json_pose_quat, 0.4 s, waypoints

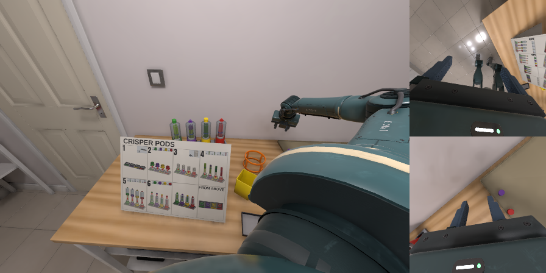R 302 -796 169, 17 -52 -84, -95 -32 1, 44. L 472 236 384, 0 0 -100, 0 -100 0, 110. Base. Head -41 36. Camera 95 -57 571, 61 -53 -58, -66 -75 0
{"right": {"position": [0.302, -0.796, 0.169], "rotation": [0.171, 0.779, -0.557, 0.230], "gripper": 0.044}, "left": {"position": [0.472, 0.236, 0.384], "rotation": [0.000, 1.000, 0.000, 0.000], "gripper": 0.110}, "base": [0.000, 0.000, 0.000], "head": [-0.716, 0.625]}

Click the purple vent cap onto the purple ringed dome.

{"right": {"position": [0.228, -0.859, 0.075], "rotation": [0.222, 0.685, -0.657, 0.223]}, "left": {"position": [0.473, 0.236, 0.384]}, "head": [-0.718, 0.625]}
